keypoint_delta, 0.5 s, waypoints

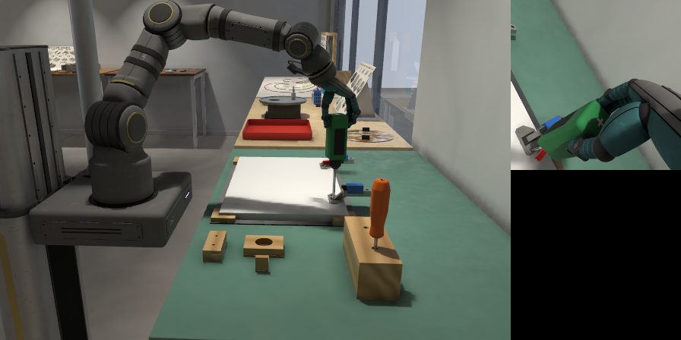R 196 210 1029, -1 100 -1, 96 1 28, 37, tips 18 12 105, 19 62 106, 4 61 105. Base. Camera 435, 0 30 95, 100 1 0

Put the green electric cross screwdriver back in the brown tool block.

R500497499514501505485500498t497513498i499492499m500495499 B500500500
